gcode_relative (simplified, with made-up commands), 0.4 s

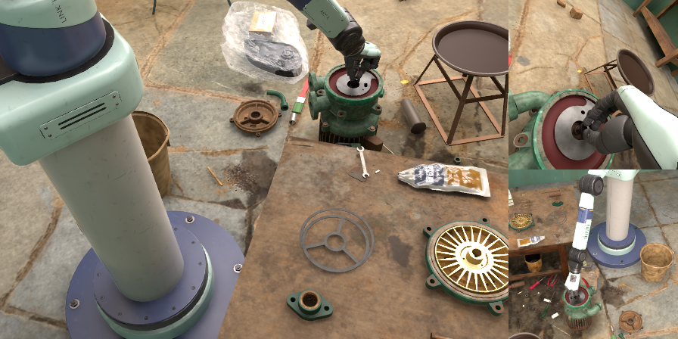R 715 73 330, -2 -1 -100, 98 22 -2, 2, tips 15 38 124, 24 55 125, 6 55 125, -10 40 66, -22 39 59. Camera -54 -648 1187, 32 55 -77, 82 -57 -6

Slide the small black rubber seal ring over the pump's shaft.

G91 G1 X-0.1 Y2.3 Z0.0 A0.0 B0.0 C0.0 S3.1
